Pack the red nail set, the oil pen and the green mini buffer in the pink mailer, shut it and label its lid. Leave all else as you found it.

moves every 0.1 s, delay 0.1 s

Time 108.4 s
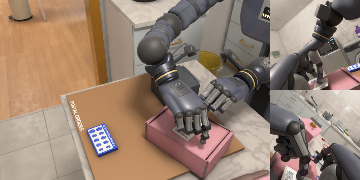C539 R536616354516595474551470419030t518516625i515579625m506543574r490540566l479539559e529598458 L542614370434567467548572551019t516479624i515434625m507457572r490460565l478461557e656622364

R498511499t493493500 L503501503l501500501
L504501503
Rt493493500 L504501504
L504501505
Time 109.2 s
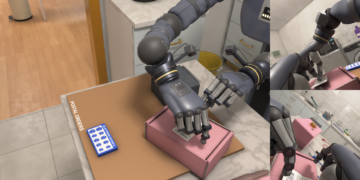C539 R536616354516595474551470419030t517516625i515579625m506543574r490540566l479539559e529598458 L546613375434567467548572551013t515473625i515434625m507457574r490460566l479461559e658624365

Rt492492500
hold
Rt491492499
hold
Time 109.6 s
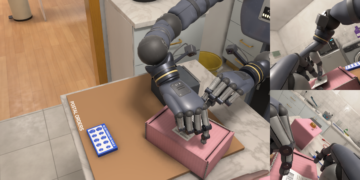C539 R536616354516595474551470419031t516515625i515579625m506543574r490540566l479539559e529598458 L547613376434567467548572551013t515473625i515434625m507457574r490460566l479461559e658624365

Rt491491499 L497501497
L497502497
hold
Rt491492500
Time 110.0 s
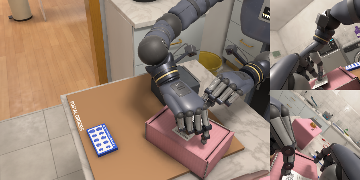C539 R536616354516595474551470419031t516515624i515579625m506543574r490540566l479539559e529598458 L547613375434567467548572551013t515473625i515434625m507457574r490460566l479461559e658623365

Rt490492500
hold
R496508498 L500500500t500507499i499492500
R496502498 L505497504t500512499i499487500
R500498502 L509491508t500511500
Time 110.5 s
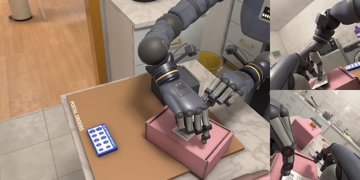C539 R536616354516595475551470419031t515515624i515579625m506543574r490540566l479539559e529598458 L547613376434567467548572551015t515474625i515433625m507457574r490460566l479461559e658624365

R510498510 L511482511i500494500
R515501514t500497500 L512474512e492493496
R509506509t503500500 L512469513e488490495
R502509502t507503501 L511470511e486491496
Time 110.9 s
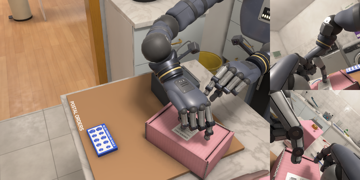C539 R539616357516595474551470419038t506508624i515579625m506543574r490540566l479539559e528600462 L551606380434567467548572551031t515485625i515422625m507457574r490460566l479461559e656622364

R500509499t509504501 L509474508e487492497
R501507499t511505501 L507479506e488493498
R501502499t512505501 L505485504e491495499
R506498502t511504500 L504491502e494497499
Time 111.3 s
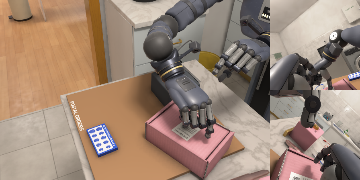C539 R540616358515595474551470419034t508512624i515579625m506543574r490540566l479539559e527601462 L556594384434567467548572551031t515485625i515422625m507457574r490460566l479461559e651619363

R515497510499500499500t507502500 L502496500e498498499
R515501514t500501500
R508506509t497499500 L500499501
R502508502t496499500
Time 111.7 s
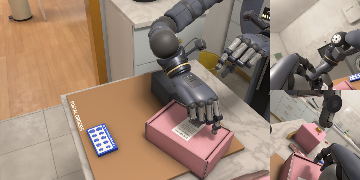C539 R544616361516595474551469420030t519516624i515579625m506543574r490540566l479539559e526604466 L557591385434567467548572551031t515485625i515422625m507457574r490460566l479461559e649618363

R500506499
R499502499
R499493499t497498500
R496482504
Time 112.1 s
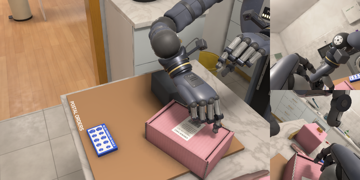C539 R545617362516595474551469420030t517516624i515579625m506543574r490540566l479539559e526604467 L557591385434567467548572551031t515485625i515422625m507457574r490460566l479461559e649618363

R491474514t499499500e489488510
R486473525
R482474532t501500500
R481479533
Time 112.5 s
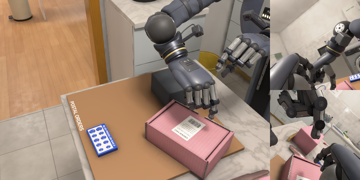C539 R541607368516595474551469420032t514514624i515579625m506543574r490540566l479539559e522600471 L557591385434567467548572551031t515485625i515422625m507457574r490460566l479461559e649618363

R482482530
R486485525
R490488518
R493493511
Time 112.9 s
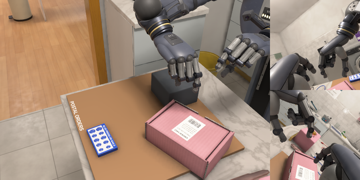C539 R533599381516595473551469420032t515514624i515579625m506543574r490540566l479539559e517598480 L557591385434567467548572551031t515485625i515422625m507457574r490460566l479461559e649618363

R497497505
hold
hold
hold
hold
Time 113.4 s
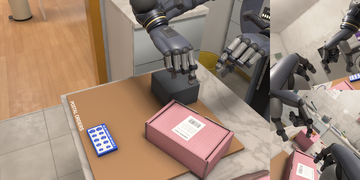C539 R531597384516595474551469420032t515514624i515579625m506543574r490540566l479539559e516597483 L557591385434567467548572551031t515485625i515422625m507457574r490460566l479461559e649618363

L500500501
L501499502
hold
hold
hold
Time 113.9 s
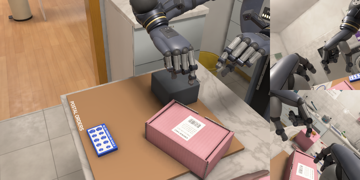C539 R531597384516595474551469420032t515514624i515579625m506543574r490540566l479539559e516597482 L557591385434567467548572551031t515485625i515422625m507457574r490460566l479461559e649618363

hold
hold
R500500500
hold
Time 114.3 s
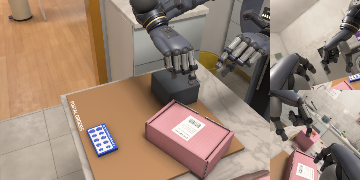C539 R531597384516595474551469420032t515514624i515579625m506543574r490540566l479539559e516597482 L557591385434567467548572551031t515485625i515422625m507457574r490460566l479461559e649618363

hold
hold
hold
hold
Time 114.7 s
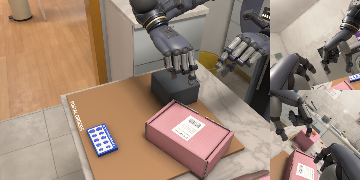C539 R531597384516595474551469420032t515514624i515579625m506543574r490540566l479539559e516597482 L557591385434567467548572551031t515485625i515422625m507457574r490460566l479461559e649618363

done
